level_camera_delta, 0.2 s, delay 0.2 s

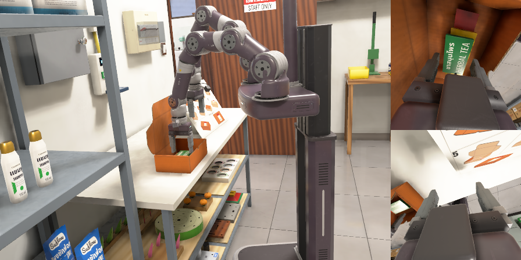R -28 407 1816, 0 100 1, 54 0 84, 88. L -103 500 1502, -1 100 0, 95 1 -31, 73. Base. Camera 1339, -2 27 96, 100 9 0

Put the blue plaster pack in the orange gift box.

R444458471511424501500 L519430470501472502500 B500500500
